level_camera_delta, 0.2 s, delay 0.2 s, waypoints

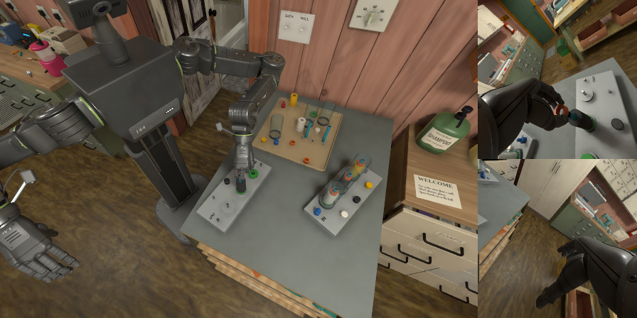R -402 477 110, 0 100 0, 75 0 -67, 81, tips 13 -10 103, 18 89 104, 3 90 105, -11 90 102, -24 88 86. L -20 620 385, 0 100 0, 3 0 100, 17, tips 13 -24 105, 20 -53 105, 5 -54 106, -9 -36 47, -18 -35 42. Base. Camera 1651, -3 81 58, 100 4 0

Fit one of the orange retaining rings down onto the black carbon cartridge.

R501500500t500500500 L500520502500500501486t501484495i499505499m500509497r500500500l501501501 B500500500
